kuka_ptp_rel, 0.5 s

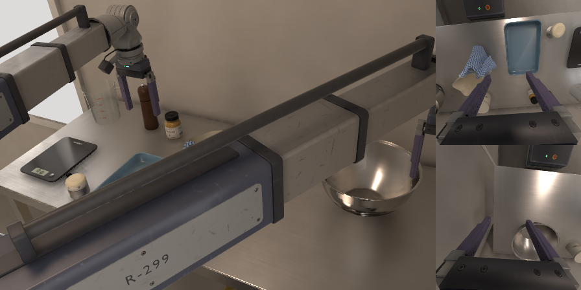R joints 25 121 160 0 -90 -25, 665 -463 1197, 0 0 -100, 0 100 0, 80. L joints 7 119 114 0 -90 -7, 678 249 1197, 0 0 -100, 0 100 0, 80. Torso joints 946. Camera -63 -463 1746, 69 46 -57, 49 -87 -10

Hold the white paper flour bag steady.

R: PTP_REL {A1 -3.70, A2 -6.8, A3 -7.3, A4 -0.73, A5 2.25, A6 3.26}
L: PTP_REL {A1 0.29, A2 -0.9, A3 -0.8, A4 4.22, A5 1.50, A6 -4.85}
L: GRIP(35.0)
